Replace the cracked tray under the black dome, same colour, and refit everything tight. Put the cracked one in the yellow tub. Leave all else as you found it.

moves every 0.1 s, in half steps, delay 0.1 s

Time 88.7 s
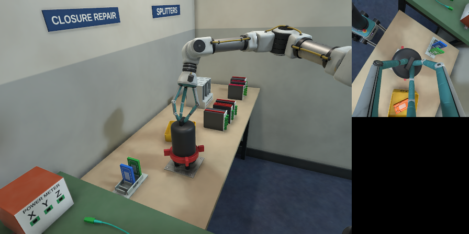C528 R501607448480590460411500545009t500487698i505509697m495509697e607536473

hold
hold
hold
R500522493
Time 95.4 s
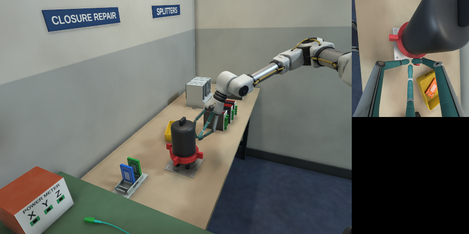C528 R518639463455588487446485583009t500490699i509505700m491505700e641549478

R412490545487464501500
R429492522491472501500
R455494508494482502500
R474496500
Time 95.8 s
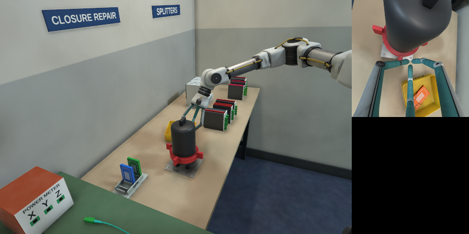C528 R507638470458587473433490573009t500490699i509505700m491505700e625548478

hold
R498498497
hold
hold
R500520493
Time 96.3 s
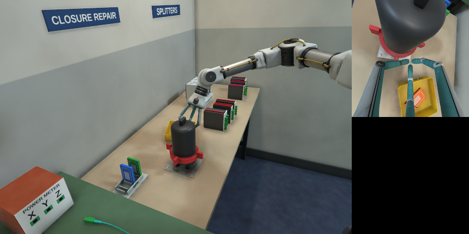C528 R503638471459586470430491571009t500490699i509505700m491505700e621549477

R501542490
R513554487502504499500
R529550486504510500500e524510504
R552532478507520500500e558494508
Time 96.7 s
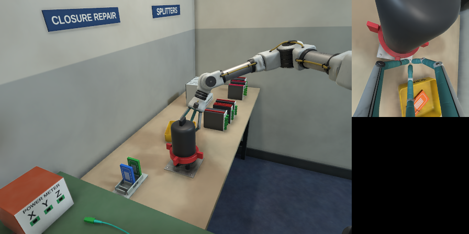C528 R504644470459586471430491571009t500490699i509505700m491505700e620551477

R572514468511526502500
R583508448513532501500t500497501
R584504431513536501500
R574500412513538501500
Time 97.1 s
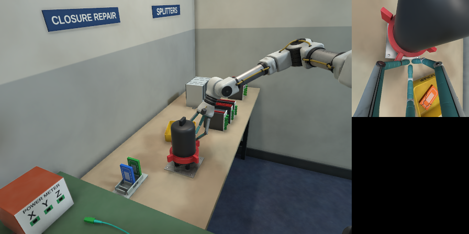C528 R514647466455588482441486579008t500491699i509505700m491505700e630550478

R561498399514538500500t500497502
R541494390516538502500
R521494386514540503500t500497501
R501494385513540501500e438526497
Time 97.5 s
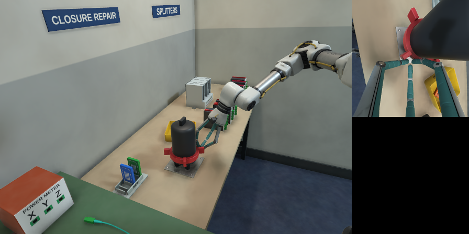C528 R523648453454589498457480588009t500489700i509506700m491505700e639552478

R483494385513540501500i501500500e403524494
R463494391513540501500
R445494400514540500500t500499500
R429496413513540499500
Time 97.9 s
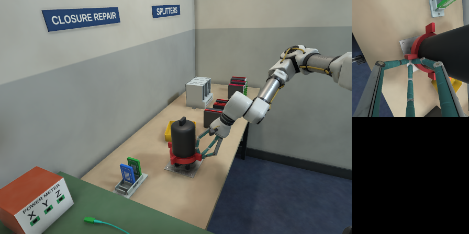C528 R520648437455588514477473594009t500488700i509505700m491505700e626556477

R416496426514540496500t500501500i501499500e329516446
R405498442514538496500t500502499i502498500e336510435
R401496457514538496500e348504427
R407496474514534496500i504498501e374504431
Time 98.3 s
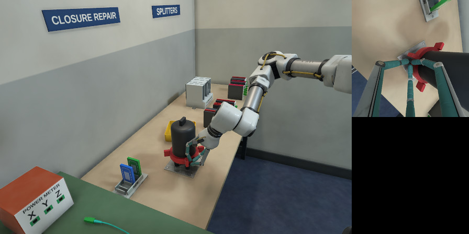C528 R508648427462588530496467594008t500489700i507506699m491505700e600560470

R423492488512528497500i504498501e405502442
R462476493506514498500i504499501e457492473
R506456494500500500500e507480507
R553446497493482504500i503501501e567472545
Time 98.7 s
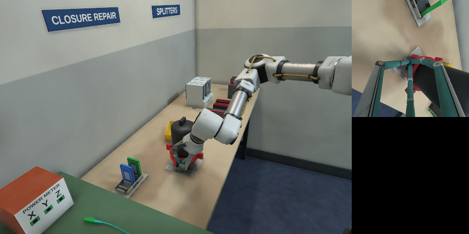C528 R497646426468586539508461592008t500490699i509503699m491505700e582560460

R589448504489470505500i501501500
R611464524485462507500i499501500
R616478546484458505500
R606490572483456504500e714486569
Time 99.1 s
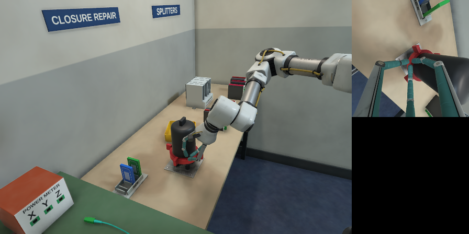C528 R509639427461587529495467594009t500490699i510505700m491505700e596556469

R592494590483454504500i499500500e718480549
R568496609483454504500
R544498619485454503500
R516498628485454503500
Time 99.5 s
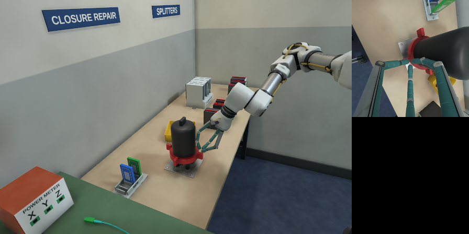C528 R522639438455588513476474593009t500490699i509505700m491505700e628554478

R488498629484454501500
R460496626484456501500
R436494615484456501500
R416492595484456501500e416478499
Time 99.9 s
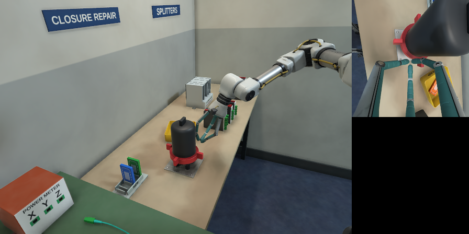C528 R521639459454588492451483586009t500490699i509505700m491505700e642551478

R406492573484458501500e390484495
R412492545487464501500
R429492522491472501500
R455496508
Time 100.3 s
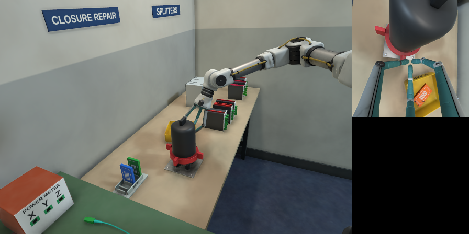C528 R509639470457587476436489576009t500490699i509505700m491505700e628548478

R474494500497490499500
hold
hold
R501498497
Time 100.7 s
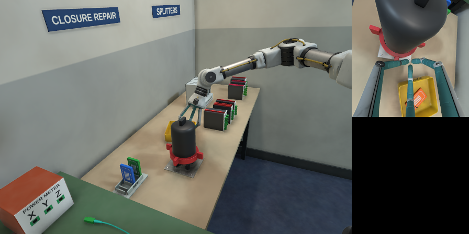C528 R503638470459586470430491571009t500490699i509505700m491505700e620548477

hold
hold
R501520494
R502540492
R511552488503504501500
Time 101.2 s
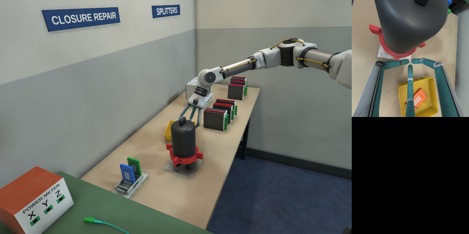C528 R503640470459586470430491571009t500490699i509505700m491505700e620549477

R526548485504510502500
R548532478508518502500
R566516469509524503500e576492510
R578508454513530501500
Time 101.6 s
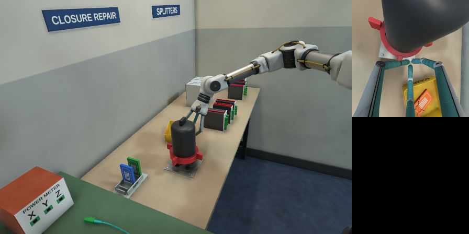C528 R507647469457587475434489574007t500492698i509505700m491505700e623551477

R580504439513532501500t500497502
R572498427511532502500
R560496423510530501500t500497502
R541496431508526502500t500497501
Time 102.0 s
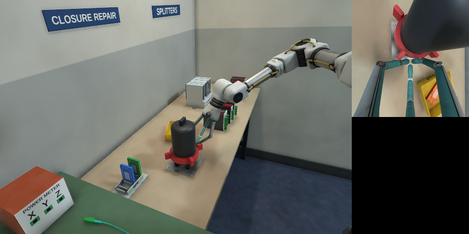C528 R517648463455588487445484582008t500490700i509505700m491505700e636550478

R527496442506520501500t500498500
R516496454506516501500
R510496460506514501500
R508496471
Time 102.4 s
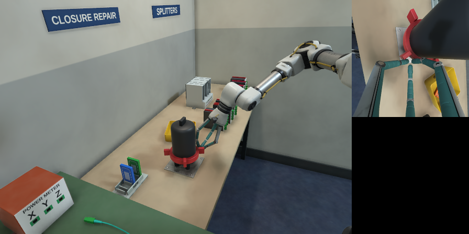C528 R523648454453588497457480588009t500489700i509505700m491505700e640553478

R504496481
hold
Rt500499500
hold
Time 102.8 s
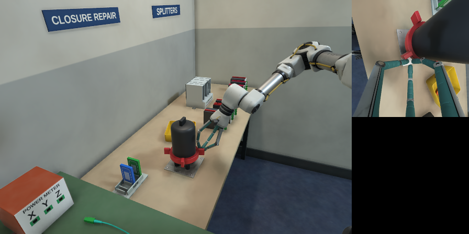C528 R523648452453588499460479589009t500489700i509505700m491505700e640554478

hold
R502498477502506499500t500499500
R502498458504514500500
R500498441507518500500
R496498436507522500500e453512497
R492498436507520500500
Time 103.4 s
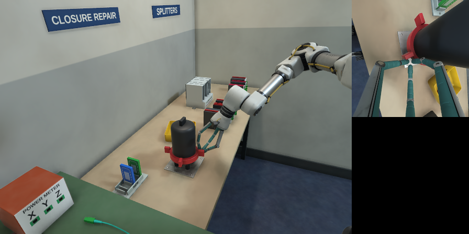C528 R523648448453588503464478591008t500490699i509505700m491505700e637555478

R490496444506518501500
R491496460504512500500
hold
hold
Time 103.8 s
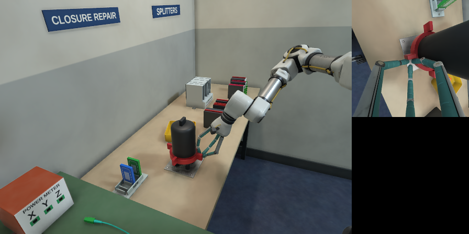C528 R522648440454588510472475593009t500489699i509505700m491505700e629556478

hold
hold
R491498479503508501500
R482498464504514500500
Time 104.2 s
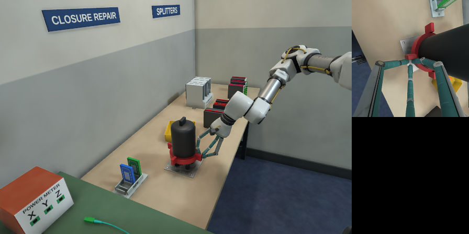C528 R522648439454588512474474593009t500489699i509505700m491505700e628557478

R469498449507520500500t500499501
R462498446509520499500e410512482
R461498451509520499500e409510478
R464498459506518498500t500501500e422506479
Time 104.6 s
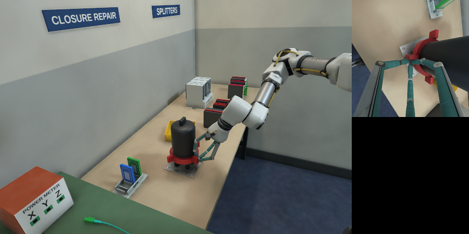C528 R518648434456588518482472594009t500488700i507507699m491505700e618559476

R474498471t500501499i503498500
hold
hold
Ri504498500
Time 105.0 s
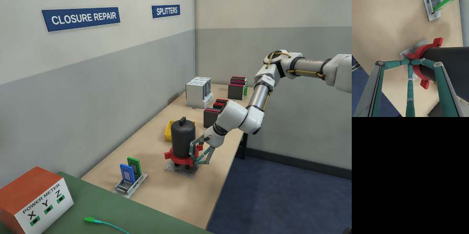C528 R514648429458588524489469595008t500489699i507506699m491505700e607559473

hold
Ri504498501
Ri504499501
R498498497502502499500
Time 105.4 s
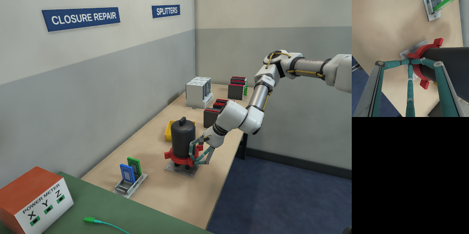C528 R514648429458588524489469595008t500489699i508505699m491505700e607560473

R485498488504506500500
R467498478506514498500i503500501
R450498475508518497500
R443498475508522497500
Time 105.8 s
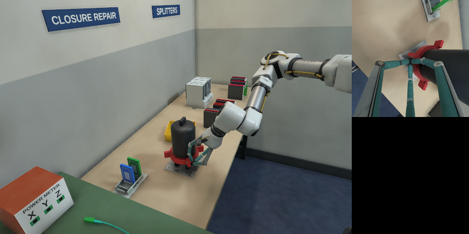C528 R511648428460587527493468594009t500489699i509505699m491505700e603560471

R444498479508520497500e422502460
R451496484506518498500e434498464
R465496490
hold
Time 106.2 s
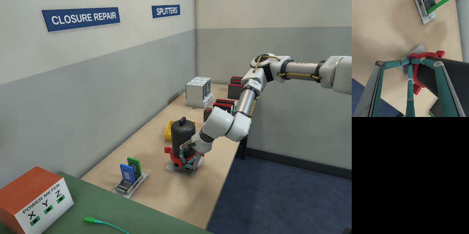C528 R503648425464587534502464593009t500489699i509505699m491505700e590561465

hold
Ri502500501
hold
Ri502501501
hold
hold
R502500499
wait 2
R483500499503508498500i502502501
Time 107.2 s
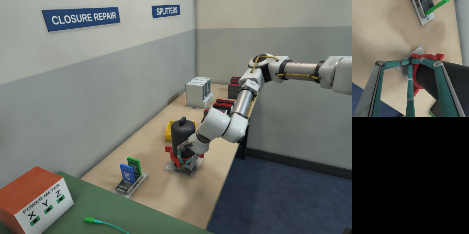C528 R502648425465587535504464593009t500489699i509504700m491505700e587561464

R463500502505514497500
R446498504508520497500
R439498509509522496500
R445498512509520496500e443500456
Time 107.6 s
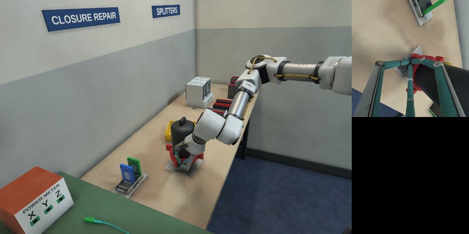C528 R498648426468586539508462592009t500489699i509506700m491505700e583561461

R454498513507518496500
R469496511505512497500
hold
hold
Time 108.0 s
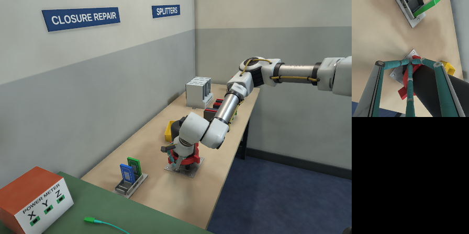C528 R491648428474586545516458589009t500489699i509506700m490505700e575561454

Ri503501500
hold
hold
R513478491498496501500m501502500
R528456484497488502500
